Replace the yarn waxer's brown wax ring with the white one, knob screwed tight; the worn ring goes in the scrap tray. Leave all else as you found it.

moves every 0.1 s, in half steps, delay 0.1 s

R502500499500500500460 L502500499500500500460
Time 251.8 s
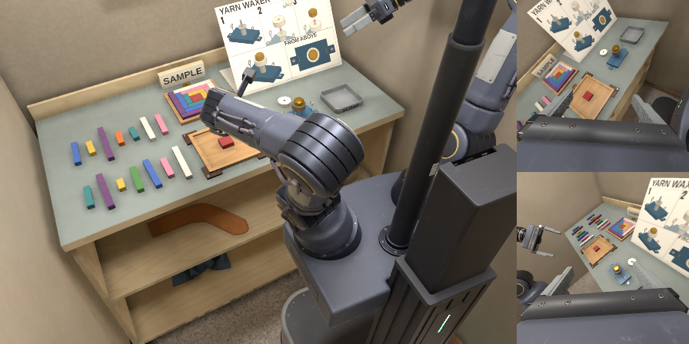C547 R551646518416554491508529595110e634596455 L485667457516567573581533452110e517602353

R504514502501502495460 L510504513495504503460
R508536509504508488460 L525512536488510507460
R513558518505512481500 L539520563481516511500
R518574522506516475500 L549524580476522515460
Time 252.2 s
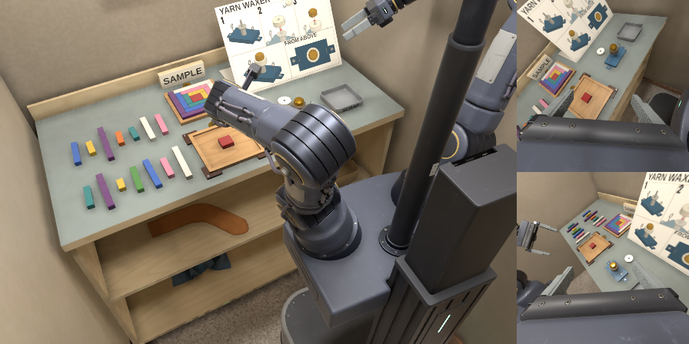C547 R552651519419559495513526596102e634596455 L488669462517571568578533446100e515600356

R520582525508518471462 L553526587474524516460
R522584524508518471500 L554526589474524518472
R522582524508516471500 L553526587474524518500
R522584524508516471500 L555526590473524517500
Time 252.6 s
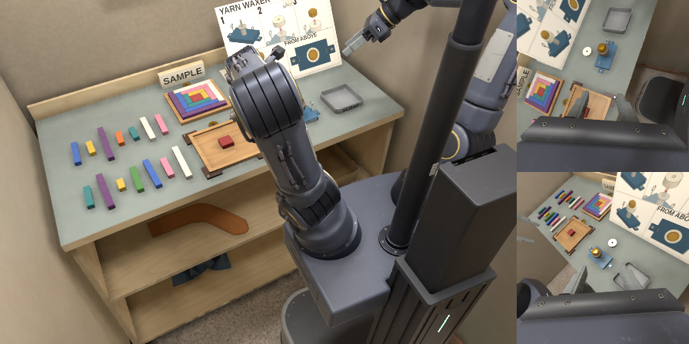C547 R556668525432573507529518594057e632596457 L499675480517585550563529428050e499595375

R522582524508518471500 L554526589474524516500
R524582523508518471500 L553526587474524518500
R521572520508516474500 L553524587474524518500
R517554516506512480500 L553524587474524518500
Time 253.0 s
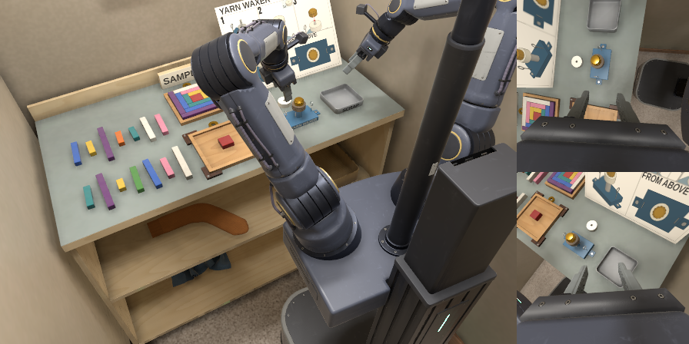C547 R560685530450585519542505590057e628597461 L511681499514595529546520413050e481600406

R510532508503508486500 L550530582474524518500
L545542573473524517500
L530548549476522515500
R501498497 L517550525480518513500
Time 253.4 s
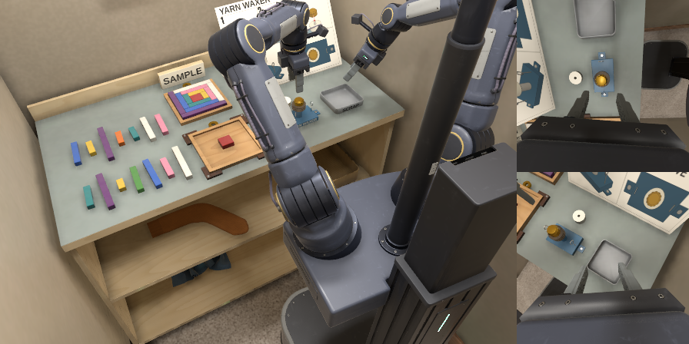C547 R562691532458588522547500588057e624597464 L520688515505600508528506404050e485610438

L504536507489512509500
L500518500
R500498496 L499504498
L501500497500500500500
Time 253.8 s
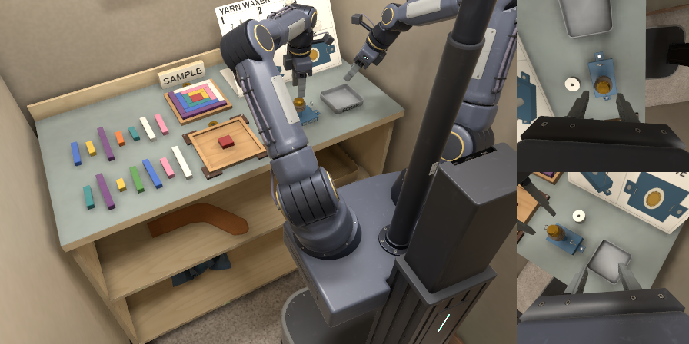C547 R562691532458588522547500588057e624597464 L522695517500600500521500402050e489616448

hold
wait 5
R500498496 L500498496
hold
hold
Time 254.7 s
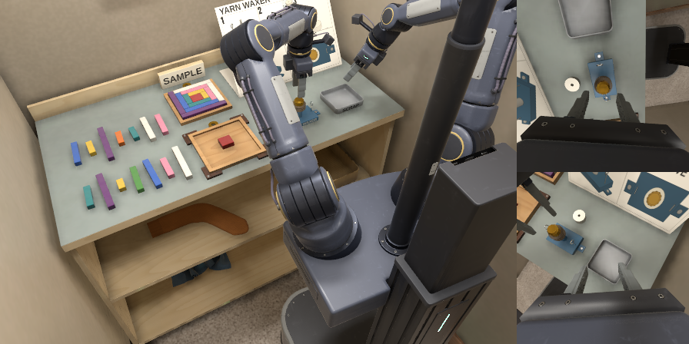C547 R562691532458588522547500588057e624597464 L522695517500600500521500402050e489616448

L499498498
L499498498500500500491
L501508497
L503524498
L503536498
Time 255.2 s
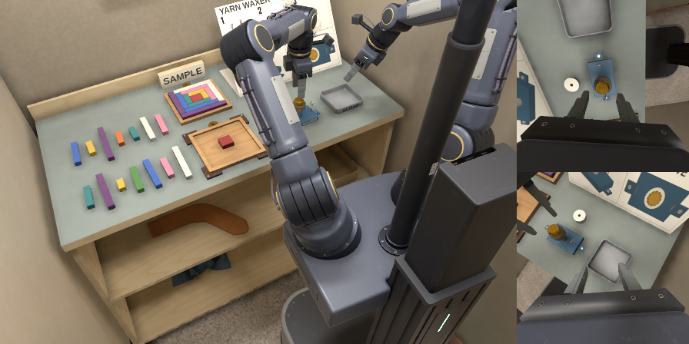C547 R562691532458588522547500588057e624597464 L522696517500600500521500402050e489616448

L502538499
L501536497
L499530498
L499520498
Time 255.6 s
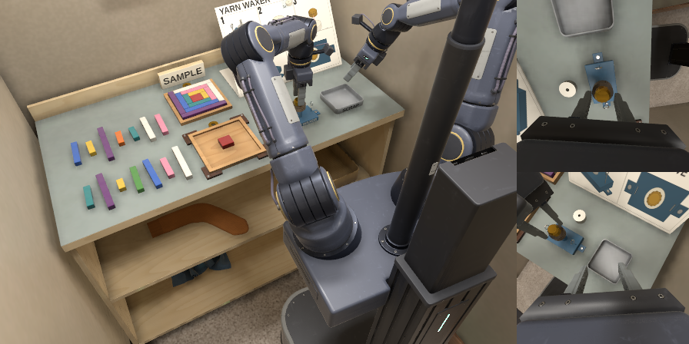C547 R562691532458588522547500588057e624597464 L522704517500600500521500402041e489618451

hold
L501502497
hold
L501498497500500500497
L501498497500528500500
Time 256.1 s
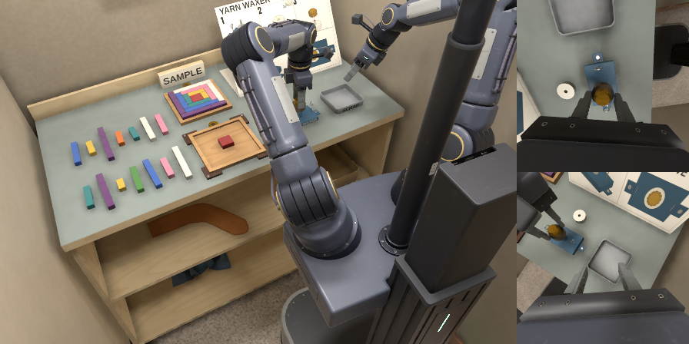C547 R562691532458588522547500588057e624597464 L522706517500600500521500402041e489619452

L501498497500570500500
L499500498500598500500e475520506
L499498498500608500500
L499498498500610500500
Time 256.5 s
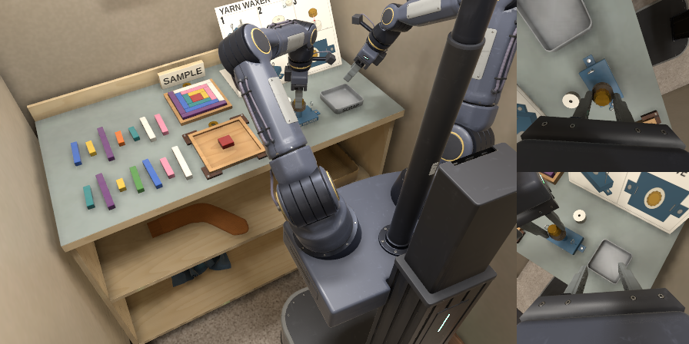C547 R562691532458588522547500588057e624597464 L522706517500600500480500402038e487621452

L501498497500610500500e476524507
L501500497500608500500
L499500498500608500500
L501498497500610500500
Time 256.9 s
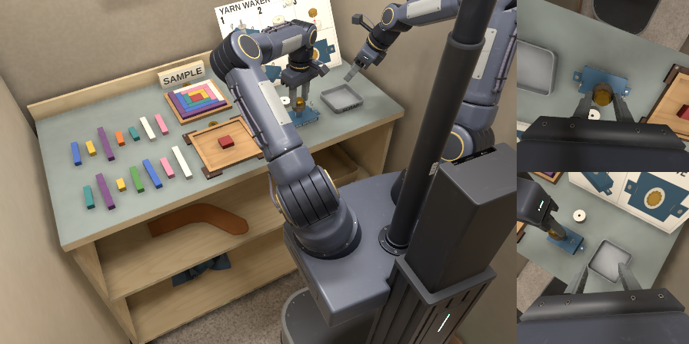C547 R562691532458588522547500588057e624597464 L522706517500600501417500444038e482625453

L501498497498608501500e482528509
L501498497498610501500
L499500498500610500500
L500498500500608500500
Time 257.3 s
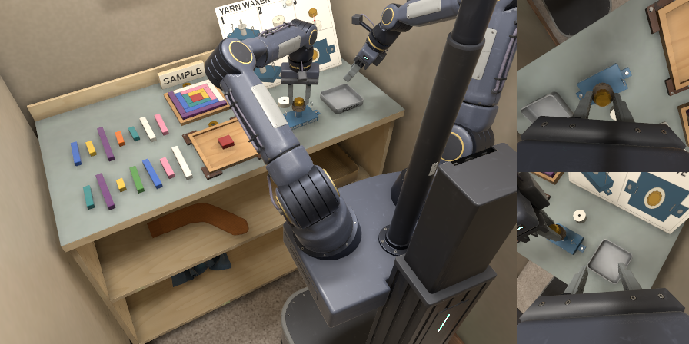C547 R562691532458588522547500588057e624597464 L522706517500600500402500519038e478630454

L499500498500606500500e485526509
L501500497500608500500
L501500497500608500500
L502498499500610500500e489526509
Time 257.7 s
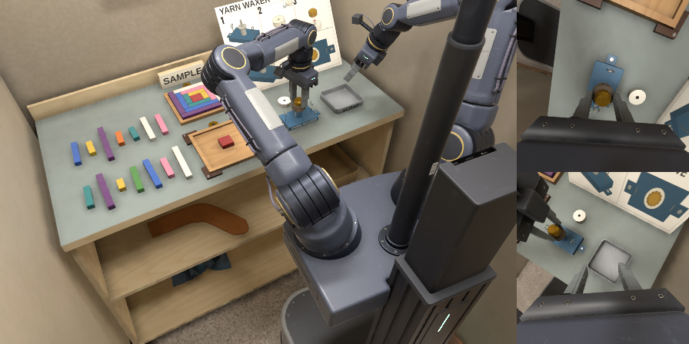C547 R562691532458588522547500588057e624597464 L522706517500600500443500582038e475634455

L499498498500610500500
L499498498500608500500
L501498497500608500500e493524507
L501498497500610500500
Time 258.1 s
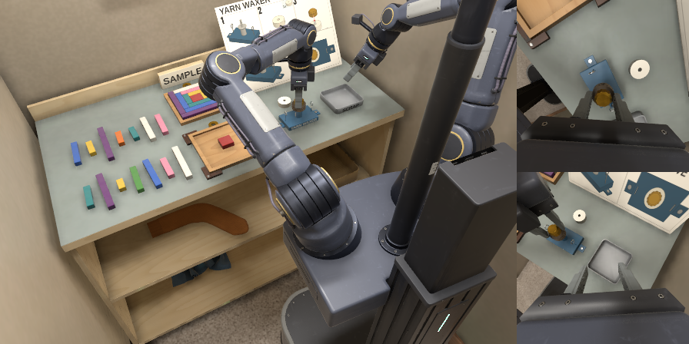C547 R562691532458588522547500588057e624597464 L522706517500600500518500598038e473639456

L501500497500610500500e491528508
L501500497501610502500
L501500497500608500500
L499498498500610500500e494522506
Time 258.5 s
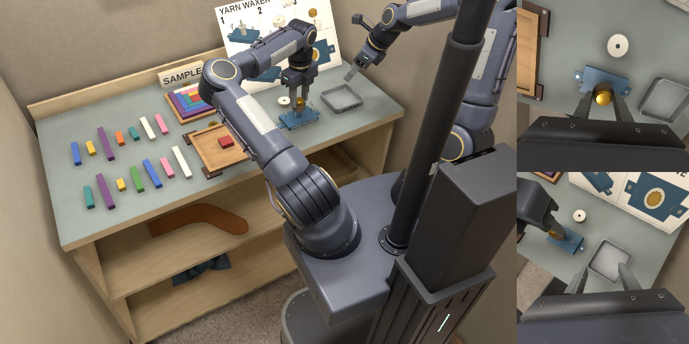C547 R562691532458588522547500588057e624597464 L522706517500600500582500557038e471644458

L500498500500608500500
L500500500500584500500
L501500497500542500500
L501498497
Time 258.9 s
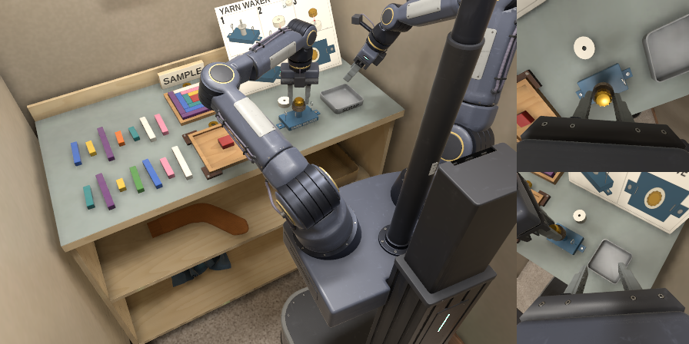C547 R562691532458588522547500588057e624597464 L522706517500600500599500489038e470647459

L501498497500500500481
hold
hold
hold
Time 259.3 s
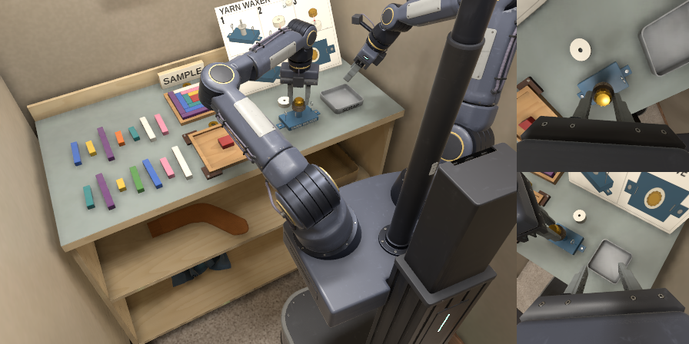C547 R562691532458588522547500588057e624597464 L522706517500600500599500485038e470647458

hold
hold
hold
L499498498501470502500e500500500
L499498498501426502500
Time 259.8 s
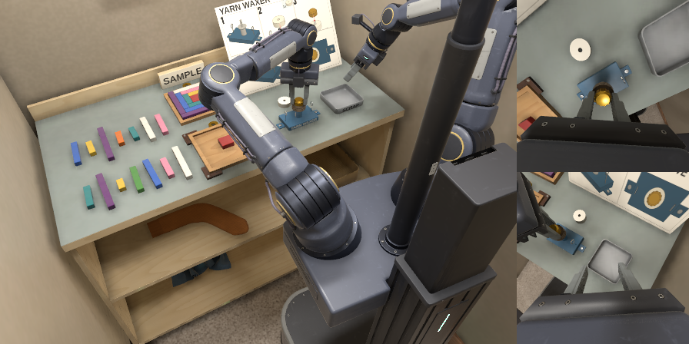C547 R562691532458588522547500588057e624597464 L522706517500600500599500486030e470647459

L499498498501394502500
L499498498501384502500e507480496
L499498498501382502500
L499498498501382502500e507482496
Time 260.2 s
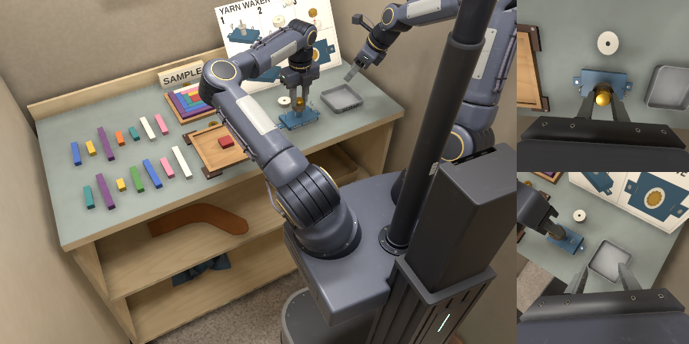C547 R562691532458588522547500588057e624597464 L522706517500600500583500556030e471644458

L499498498501384502500
L499498498501384502500
L498498497501384502500e510478494
L498498497500384500500
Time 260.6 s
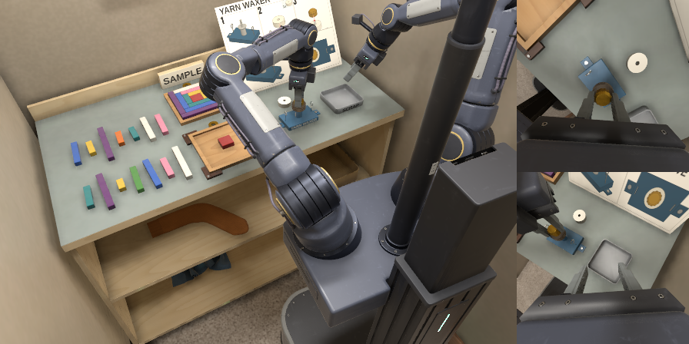C547 R562691532458588522547500588057e624597464 L522706517500600500514500599030e473639457

L498498497500384500500
L498498497501384502500e511478495
L498498497501382502500
L498498497500386500500
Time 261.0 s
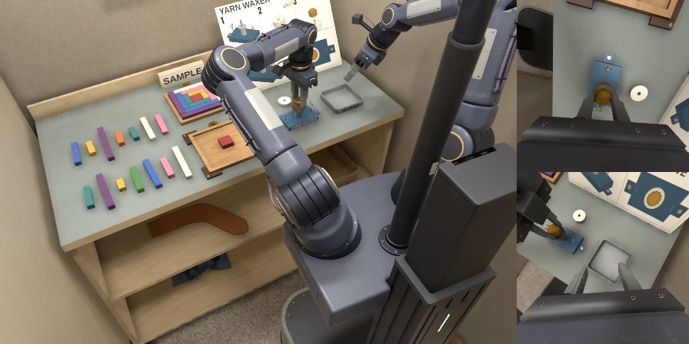C547 R562691532458588522547500588057e624597464 L522706517500600500436500577030e475635456

L498498497501384502500e516476492
L500498496501384502500
L500498496500382500500
L500498496500382500500e518478496
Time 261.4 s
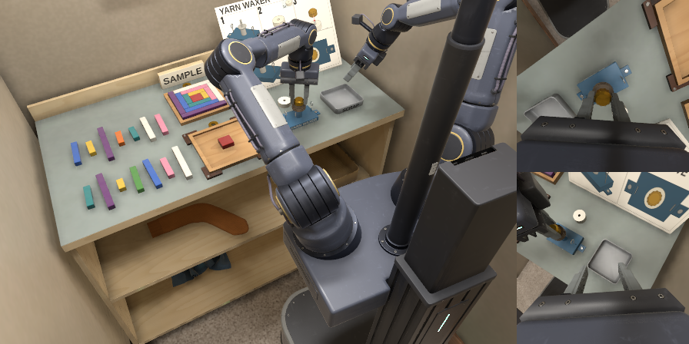C547 R562691532458588522547500588057e624597464 L522706517500600500400500505030e478630454

L500498496500382500500
L500498496500384500500
L500498496500384500500e520480495
L500498496500384500500
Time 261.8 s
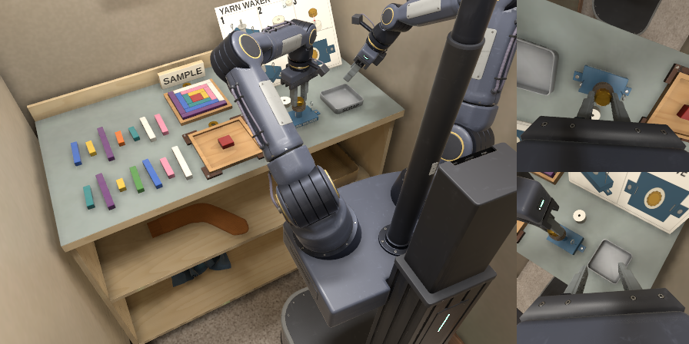C547 R562691532458588522547500588057e624597464 L522706517500600500430500429030e482625453

L500498496500382500500
L500498496500386500500e521482496
L500498496500384500500
L501498497500384500510
